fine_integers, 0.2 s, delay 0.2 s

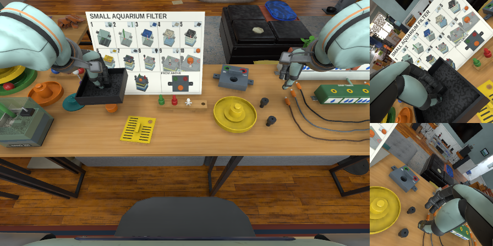R 429 -266 233, 1 0 -100, 97 -26 1, 24, tips 12 21 104, 20 57 105, 5 58 105. L 426 221 229, 0 0 -100, -100 -2 0, 7, tips 12 -28 104, 19 -48 105, 5 -47 105. Base. Head 0 54. Camera 85 1 547, 55 0 -83, 0 -100 0
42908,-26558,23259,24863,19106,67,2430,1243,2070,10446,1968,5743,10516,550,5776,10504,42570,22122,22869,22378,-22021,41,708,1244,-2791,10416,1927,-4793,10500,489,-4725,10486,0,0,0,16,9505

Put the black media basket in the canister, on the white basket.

42916,-26565,23256,24868,19100,64,2454,1261,2107,10451,1965,5748,10514,547,5782,10501,42923,26764,23110,22500,-21931,0,0,1300,-4309,9904,1820,-4143,10241,433,-3950,10114,-7,10,-2,-10,9494
